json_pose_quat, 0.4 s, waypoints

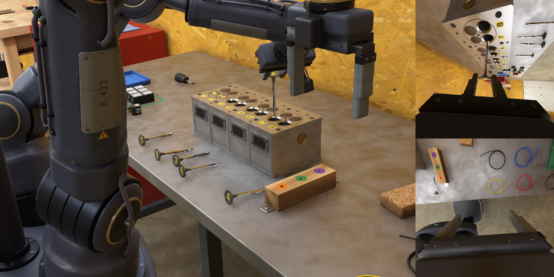R 376 -321 1170, 0 0 -100, 0 -100 0, 110. L 598 65 1073, 28 74 -61, -94 34 -1, 31. Camera -115 -812 1416, 47 78 -40, 84 -54 -7
{"right": {"position": [0.376, -0.321, 1.170], "rotation": [0.000, -1.000, 0.000, 0.001], "gripper": 0.110}, "left": {"position": [0.598, 0.065, 1.073], "rotation": [0.364, -0.517, 0.733, 0.249], "gripper": 0.031}}

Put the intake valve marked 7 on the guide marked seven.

{"left": {"position": [0.598, 0.066, 1.034], "rotation": [0.364, -0.518, 0.733, 0.249], "gripper": 0.000}}
